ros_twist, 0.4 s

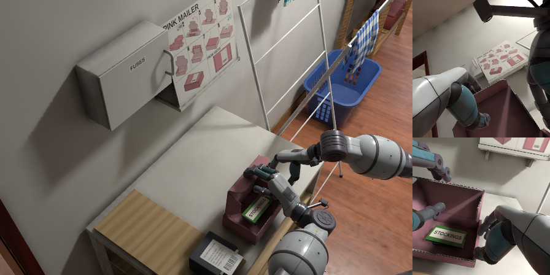R 597 -94 864, 2 36 -93, 99 -15 -3, 31, tips 22 33 153, 30 84 155, 6 84 154. L 637 28 969, 88 -6 -47, -47 0 -88, 50, tips 21 -22 153, 30 -93 154, 5 -93 154. Base. Camera 249 825 2094, 41 -55 -73, -80 -60 0

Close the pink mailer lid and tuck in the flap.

right_twist: {linear: {x: 0.000, y: 0.000, z: 0.000}, angular: {x: 0.00, y: 0.00, z: 0.00}}
right_gripper: {position: 0.043}
right_thumb: {thumb_x: -0.001, thumb_y: 0.003, thumb_z: 0.000}
right_index: {index_x: 0.000, index_y: 0.000, index_z: 0.000}
right_middle: {middle_x: 0.000, middle_y: 0.000, middle_z: 0.000}
left_twist: {linear: {x: 0.017, y: -0.127, z: -0.001}, angular: {x: -0.21, y: -0.04, z: -0.40}}
left_gripper: {position: 0.051}
left_thumb: {thumb_x: 0.000, thumb_y: 0.000, thumb_z: 0.000}
left_index: {index_x: 0.000, index_y: 0.000, index_z: 0.000}
left_middle: {middle_x: 0.000, middle_y: 0.000, middle_z: 0.000}
cmd_vel: {linear: {x: 0.000, y: 0.000}, angular: {z: 0.000}}
